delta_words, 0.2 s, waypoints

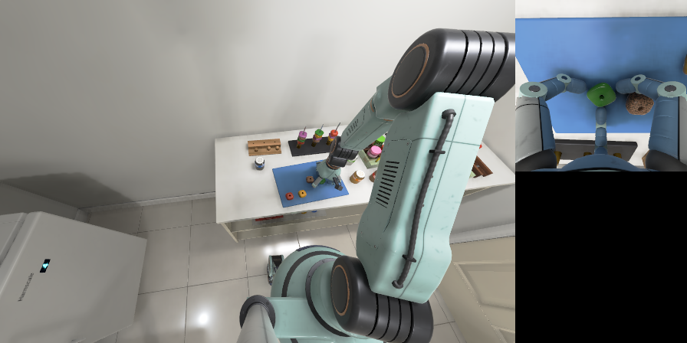R 297 723 358, 0 100 0, -95 0 32, 48, tips 0 -32 132, 28 16 133, -28 16 132. Base. Camera 731, 0 87 49, 100 0 0

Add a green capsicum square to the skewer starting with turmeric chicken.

R down 2 tipaway 0 close 3t500502500i498499500m503499500 B500500500
